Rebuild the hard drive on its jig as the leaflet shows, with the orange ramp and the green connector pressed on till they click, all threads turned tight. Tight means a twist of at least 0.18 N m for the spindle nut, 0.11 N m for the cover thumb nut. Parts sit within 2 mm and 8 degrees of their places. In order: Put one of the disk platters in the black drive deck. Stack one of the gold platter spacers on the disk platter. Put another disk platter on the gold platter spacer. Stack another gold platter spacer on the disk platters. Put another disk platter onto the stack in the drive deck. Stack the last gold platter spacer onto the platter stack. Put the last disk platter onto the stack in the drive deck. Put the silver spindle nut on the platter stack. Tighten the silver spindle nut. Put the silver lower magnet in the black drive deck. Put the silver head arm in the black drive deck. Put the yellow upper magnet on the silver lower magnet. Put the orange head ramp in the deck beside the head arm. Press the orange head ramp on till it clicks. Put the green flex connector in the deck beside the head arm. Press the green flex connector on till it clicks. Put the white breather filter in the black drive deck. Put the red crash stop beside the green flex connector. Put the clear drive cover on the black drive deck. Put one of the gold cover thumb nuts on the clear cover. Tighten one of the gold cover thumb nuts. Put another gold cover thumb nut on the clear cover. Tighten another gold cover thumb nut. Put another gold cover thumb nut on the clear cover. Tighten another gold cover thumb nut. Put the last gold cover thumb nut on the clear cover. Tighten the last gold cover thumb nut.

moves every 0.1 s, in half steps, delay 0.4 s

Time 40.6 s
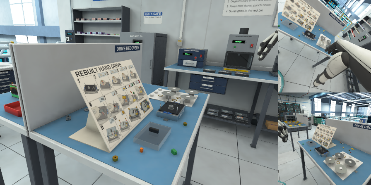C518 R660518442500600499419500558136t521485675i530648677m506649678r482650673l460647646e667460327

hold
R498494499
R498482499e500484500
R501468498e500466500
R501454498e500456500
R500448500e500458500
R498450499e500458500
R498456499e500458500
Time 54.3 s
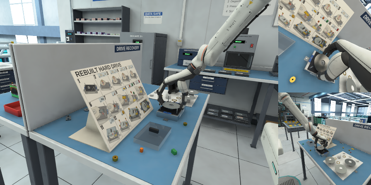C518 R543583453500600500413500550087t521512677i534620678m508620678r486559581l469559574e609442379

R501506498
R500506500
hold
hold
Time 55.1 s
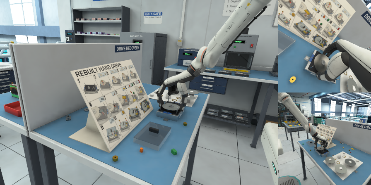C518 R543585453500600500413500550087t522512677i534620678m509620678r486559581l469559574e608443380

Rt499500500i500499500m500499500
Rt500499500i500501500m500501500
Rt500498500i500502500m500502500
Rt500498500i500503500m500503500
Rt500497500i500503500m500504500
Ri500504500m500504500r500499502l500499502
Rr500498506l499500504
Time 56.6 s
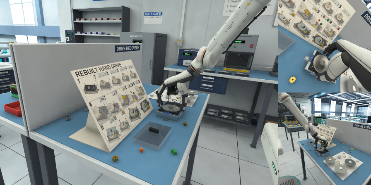C518 R543585453500600500413500550097t522507677i534626678m509625678r486558588l469557581e608443380

R500458504500504500500r500499502l500499501
R499458516498508499500
R500468519498508499500
R501486510
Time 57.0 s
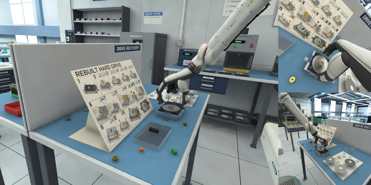C518 R543579453500600501413499550097t522507677i534626678m509625678r486558593l470556584e610441377

R502496501500502500500l501500500
R500498500
hold
hold
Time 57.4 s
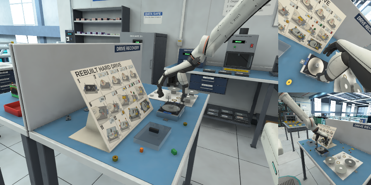C518 R543573456500600500416500554097t522507677i534626678m509625678r486557594l469556584e611440375

hold
R501500498
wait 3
Ri499501500m500499500
Rt500495501i497507501m499482495
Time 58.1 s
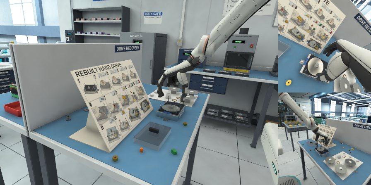C518 R543573456500600500416500554097t522507677i534626678m509625678r486557594l470556584e611440375

Rt500487501i493515501m498451472
Rt500481499i491519499m499443446
Rt500483498i491514497m501460442
hold
Rm501496486
Rm501499492
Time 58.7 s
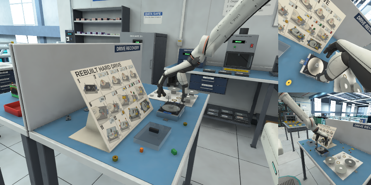C518 R543573456500600500416500554096t521501677i530635679m507602670r486557594l470556584e611440375

Rm501500493
hold
hold
hold
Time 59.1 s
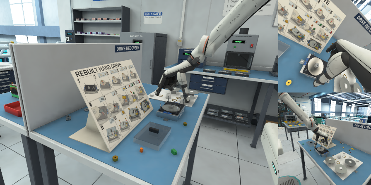C518 R543573456500600500416500554099t522485675i522648676m508562612r486557594l470556584e611440375

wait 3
R501498503500502500500t500503501i500496501
R499496525498514499500t500511502i500488502
R498494548498526496500t500517501i500483501
R498494556498530496500i500486500
R498492553498530499500t500510500i500489500
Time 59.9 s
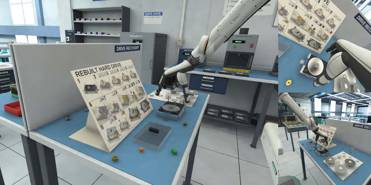C518 R543573456500600500416500554099t521484675i522648676m509562605r486557594l470556584e611440375

R499492551498528499500t500510500i500488500
R497492550499528497500t500514500i500487500
R497496550499528497500i500488498
R498496553501530498500t500510500i500488489
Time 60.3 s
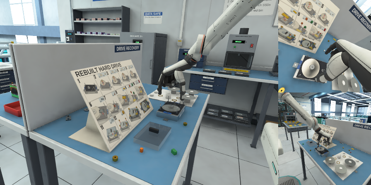C518 R542573464502600497426503567074t522500677i522631678m509562605r486557594l470556584e609442378

R500498554501530498500t500509495i501487482
R500500554501530498500t500510488i502489482
R500500557499532497500t501509484i502491489
R500506564501538498500t500504490i501497496
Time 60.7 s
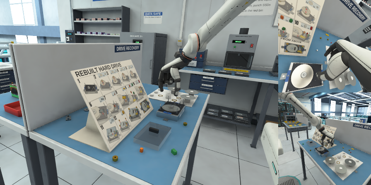C518 R542572476502600494442506581053t522514677i522615677m509562605r486557594l470556584e606445383

R500514575504542498500t501505489i500497499
R499524582504546498500t501505493i500498500
R499540589507552497500
R498556591511554497500t501503498
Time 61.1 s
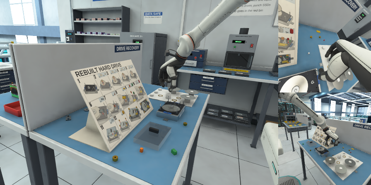C518 R541572488501600492463508592032t522527666i524599657m509562605r486557594l470556584e602449389

R498562579514546497500t500503499
R499556563512536496500t500503500
R499546544511528497500
R499538532508520498500t501504499i501497499m500500497r500501497l500500498
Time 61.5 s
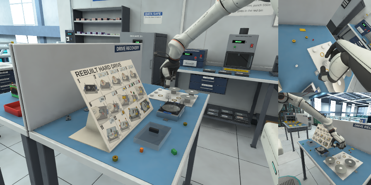C518 R540578506500600493497507600025t523533655i524596656m509562605r486557594l470556584e594460400

R499522516506510499500t500501500i500499500m499500500r500501500l500500501
Ri500501500m500500501r500500501l500500501
Rm500500502
hold
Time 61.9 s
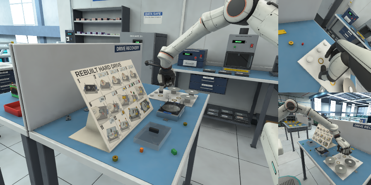C518 R539592521500600500528500596021t523536655i524596656m509562605r486557594l470556584e585479412

hold
R502510497501502498500
R502520497
R500520496
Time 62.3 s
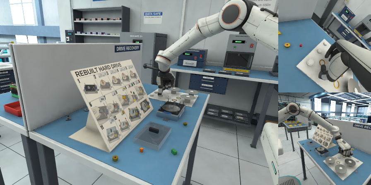C518 R539593523501600501530498595020t524537654i524596656m509562605r486557594l469556585e584481412

R501510498502500501500
hold
Rt501500500
hold
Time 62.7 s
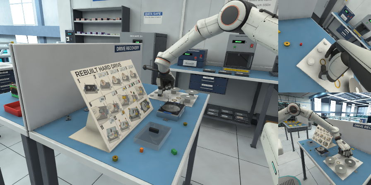C518 R539596523502600502531498595021t523537654i524596656m509562605r486557594l469556585e583482413

Rt501501501
Ri500500501
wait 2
Rt500505500i500495500
hold
Ri500495500
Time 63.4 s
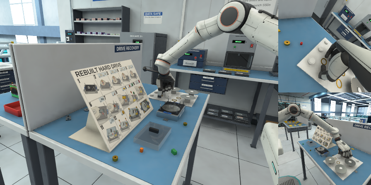C518 R539597523501600502531498595020t524537655i524596656m509562605r486557594l469556585e583482413

Ri500495500
Rt500501500
Rt500502500i500495500
Rt500503500i500495500
Rt501502499i501497499r500500499l501500499
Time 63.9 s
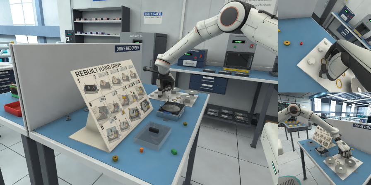C518 R539597523501600502531497595013t524542655i524592656m509562605r486557594l469556585e583483413

Rt501508496i502491496m500500496r500500496l501500497
Rt502514493i503486492m500499495l501501496
R500498496t502516493i503485492r500500496l501501496
R499490497t502517493i503483492m500500495r500500496l501501496
R500480493t501516494i502485493m500500495r500500496
